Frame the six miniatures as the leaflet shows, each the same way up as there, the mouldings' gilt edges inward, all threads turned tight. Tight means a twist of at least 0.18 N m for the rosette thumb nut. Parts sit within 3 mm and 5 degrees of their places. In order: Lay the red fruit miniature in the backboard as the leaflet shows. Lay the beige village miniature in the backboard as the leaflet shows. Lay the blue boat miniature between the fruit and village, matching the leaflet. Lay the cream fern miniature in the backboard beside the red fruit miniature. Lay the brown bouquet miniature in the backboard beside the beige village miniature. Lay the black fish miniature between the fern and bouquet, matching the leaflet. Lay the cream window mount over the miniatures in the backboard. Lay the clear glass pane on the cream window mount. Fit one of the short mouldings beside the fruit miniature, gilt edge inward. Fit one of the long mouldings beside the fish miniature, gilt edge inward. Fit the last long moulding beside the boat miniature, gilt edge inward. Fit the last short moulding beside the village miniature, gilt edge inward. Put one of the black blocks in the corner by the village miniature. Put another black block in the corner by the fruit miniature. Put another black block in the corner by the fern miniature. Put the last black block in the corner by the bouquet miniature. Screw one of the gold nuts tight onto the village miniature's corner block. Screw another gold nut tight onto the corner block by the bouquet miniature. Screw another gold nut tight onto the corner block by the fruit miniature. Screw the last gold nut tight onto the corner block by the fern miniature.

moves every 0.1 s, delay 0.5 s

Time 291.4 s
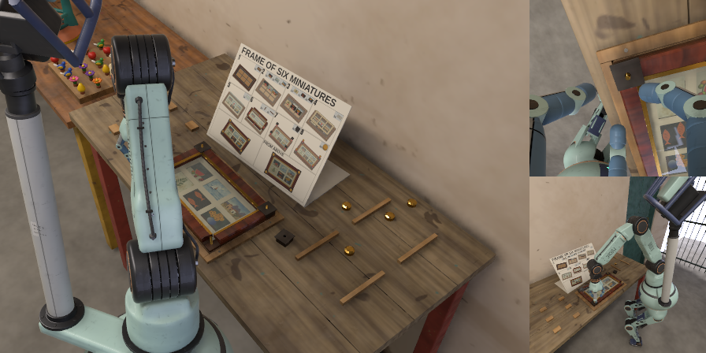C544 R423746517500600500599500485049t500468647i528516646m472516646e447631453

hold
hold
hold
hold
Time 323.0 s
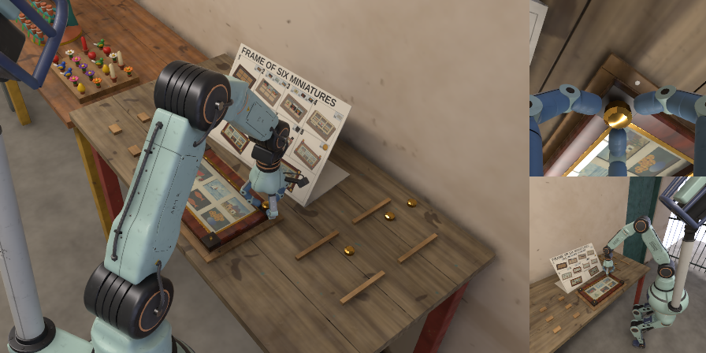C544 R507760487500600500429500430034t500475632i521513632m478512632e472636437

Rt500500499i498499498m502498498
Rt500501498i495497496m506497496
hold
Rm505497497
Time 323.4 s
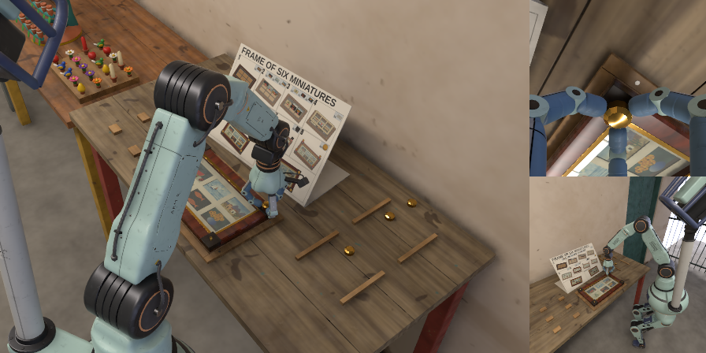C544 R507760487500600500429500430023t500480632i517510633m483510633e472636436

R500499500500507500500t500502499
R500499500500519500500
R500499500500532500500m505497497
R500499500500545500500
R501499500500552500500i494498497
R501499500500555500500t500503498m506496496
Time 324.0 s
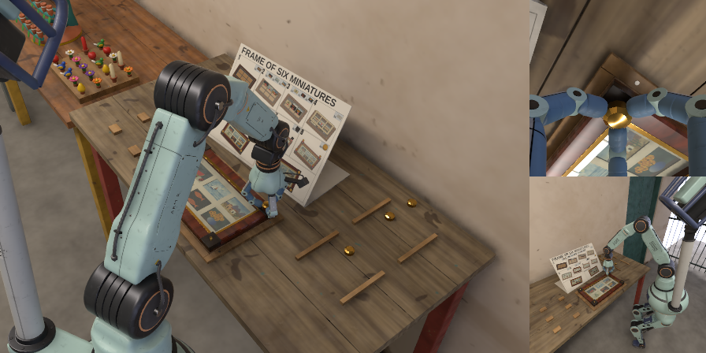C544 R507760487500600500429500430022t500481632i516509632m483509632e472636437

R500499500500555501500i493498496
R500499500500555501500m506495496
R501499500500555500500
R501499500500554500500
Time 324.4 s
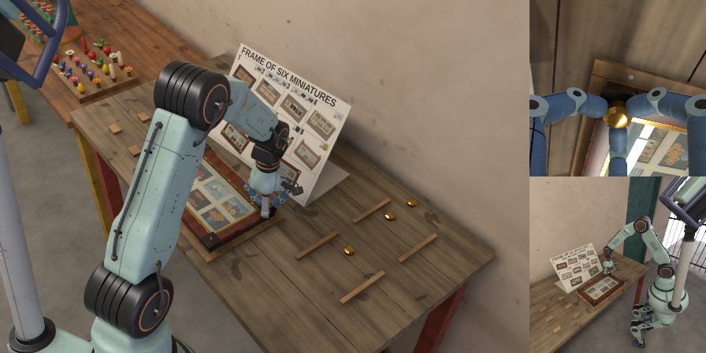C544 R507760487500600500405500469021t500481632i516508632m484510632e472636436

R501499500500555500500
R501499500500555501500
R501499500500555501500
R501499500500555500500
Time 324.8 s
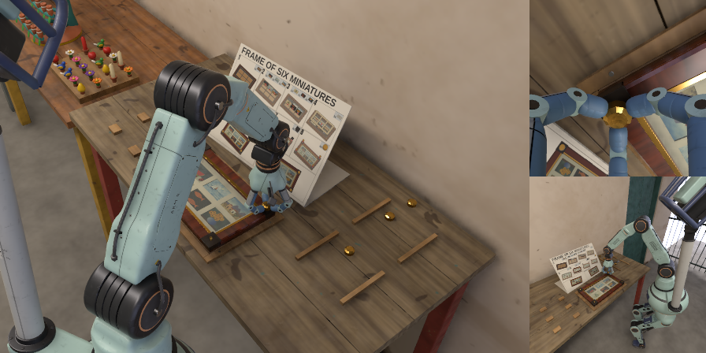C544 R507760487500600500413500550021t500481631i516508632m484510632e472636436

R501499500500554500500
R501499499500555501500
R501499499500555501500
R501499499500555500500
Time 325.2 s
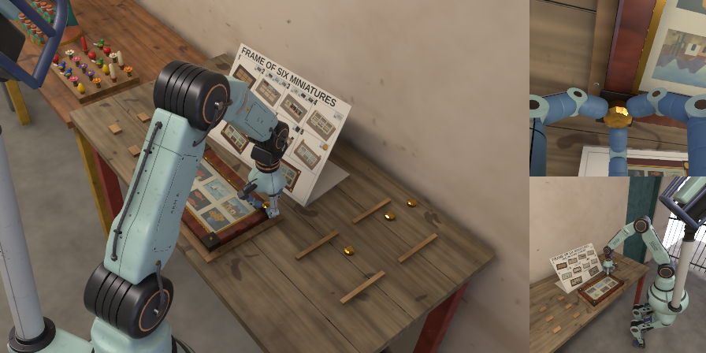C544 R507760487500600500478500598021t500481631i516508632m484510632e472636436

R501499499500554500500
R500499499500555501500
R500499499500555501500
R500499499500554500500
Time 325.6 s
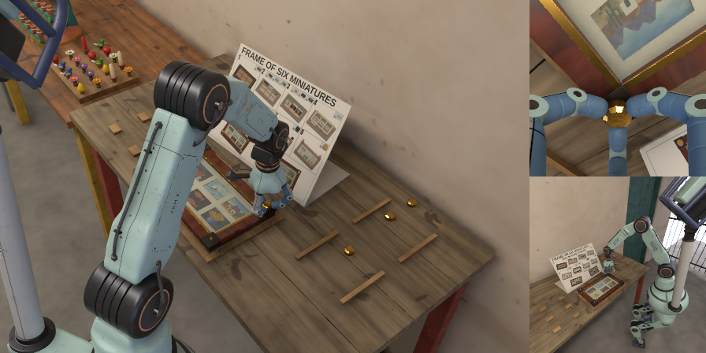C544 R507760487500600500557500582021t500481631i516508632m484509632e472636436

R500499499499555500500
R500499499499555500500
R500499500500555500500
R500499500500554500500
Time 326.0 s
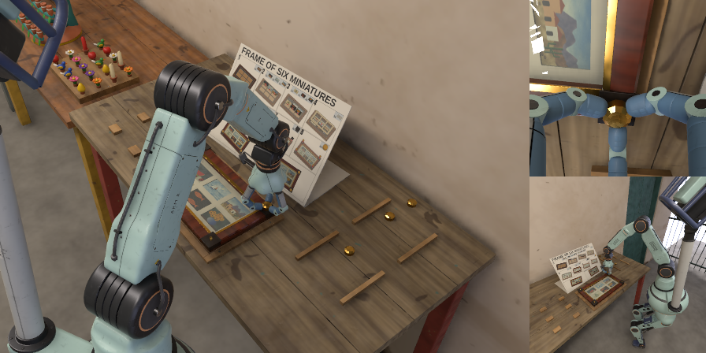C544 R507760487500600500599500513021t500481631i516508632m484509632e472636436

R500499500500555500500
R500499500500555500500
R500499500500551500500
R500499500500543500500m505495496
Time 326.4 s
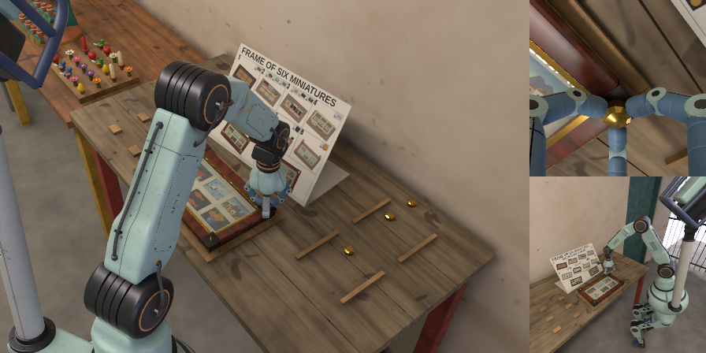C544 R507760487500600499577500436021t500481631i516508632m484509632e472636437

R500499500500529500500
R500499501500513500500
hold
hold
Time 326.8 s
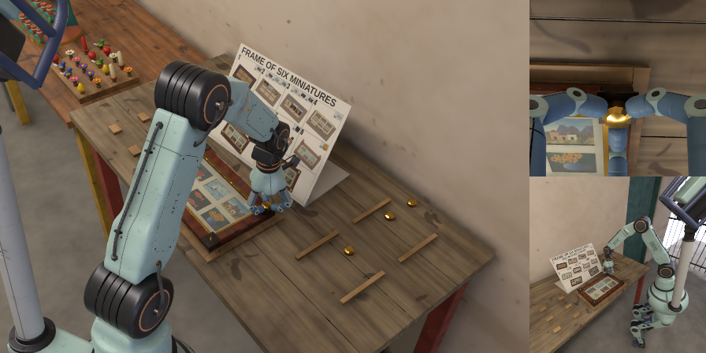C544 R507760487500600500505500400021t500481631i516508632m484509632e472636436

R500499500
R500499500500494500500t500502499i497499498m503498498
R500499500500482500500t500501500i499500500m501500500
R500498500500467500500t500498500i502501500m498501500
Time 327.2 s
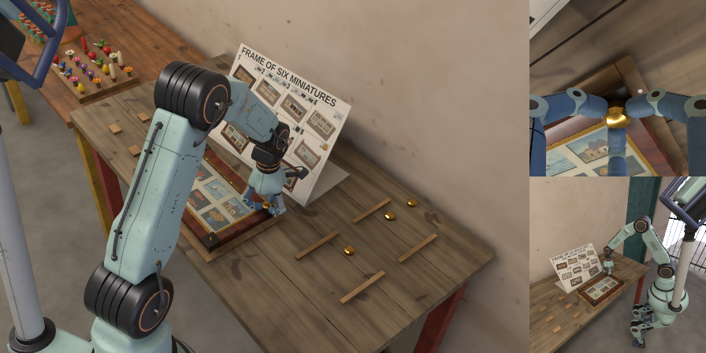C544 R507760487500600500461500408021t500481631i515508632m484509632e472636436

R500498500500454500500t500496500i504502500m497502500
R500499500500448500500
R500499500500446500500
R500500500500446500500i502501500m499501500
R500500500500446500500t500499501m499501500
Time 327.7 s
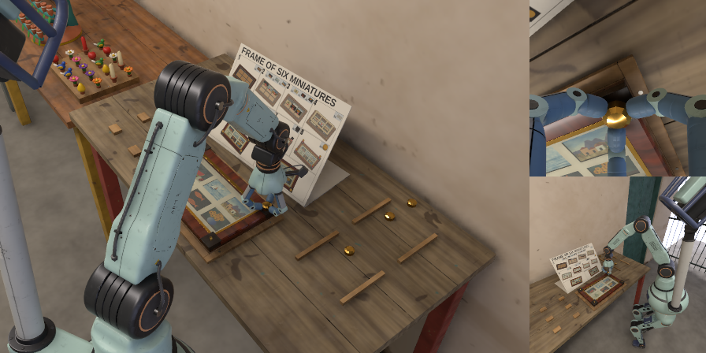C544 R507760487500600500472500404022t500481632i516509632m483509632e472636436

R500500499500445500500
R500500499501445500500
R500500500501445500500i500501500m500501500
R500500500500446499500
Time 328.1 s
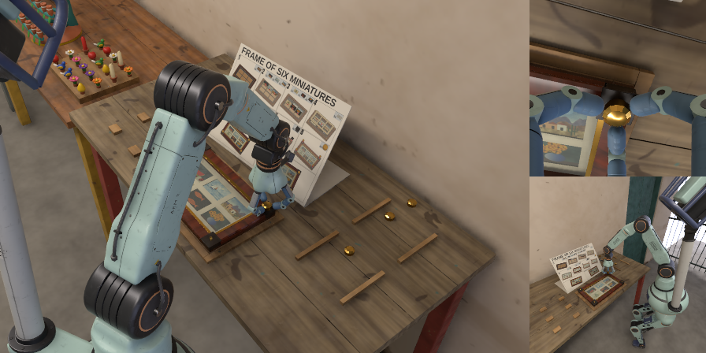C544 R507759487500600500546500411029t500477632i519511632m480510633e472636436

R500500500500445499500
R500500500500445500500
R500500500500446500500
R500500500500446500500
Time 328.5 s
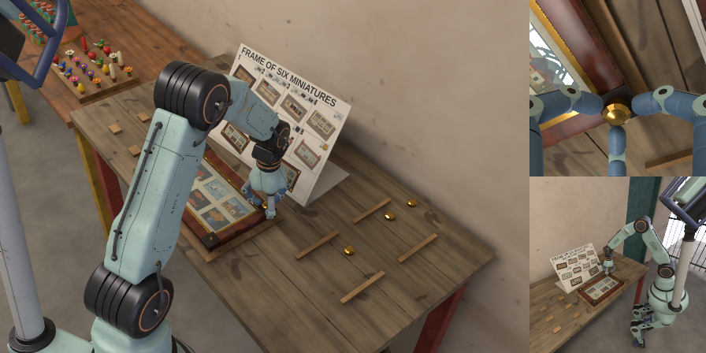C544 R507759487500600500597500474031t500476632i520511632m479511633e472635436

R500500500500445500500
R500500500500444500500
R500500500500446500500
R500500500500446500500
